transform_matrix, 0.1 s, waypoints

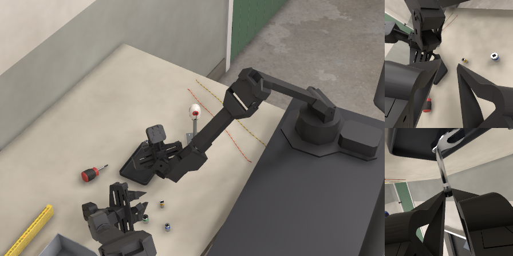R 507 -200 837, 73 -61 -32, 63 77 -2, 11. L 405 13 863, -11 -90 -42, -35 43 -83, 27. Camera -194 933 2268, 30 -63 -72, -90 -44 0
right matrix: -0.259 0.632 0.730 0.507 0.182 0.774 -0.606 -0.200 -0.949 -0.024 -0.315 0.837; gripper: 0.011
left matrix: -0.930 -0.351 -0.111 0.405 -0.055 0.431 -0.901 0.013 0.364 -0.831 -0.420 0.863; gripper: 0.027

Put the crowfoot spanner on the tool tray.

right matrix: -0.264 0.633 0.728 0.507 0.196 0.774 -0.602 -0.200 -0.944 -0.016 -0.329 0.823; gripper: 0.006
left matrix: -0.929 -0.352 -0.116 0.405 -0.053 0.437 -0.898 0.013 0.367 -0.827 -0.425 0.863
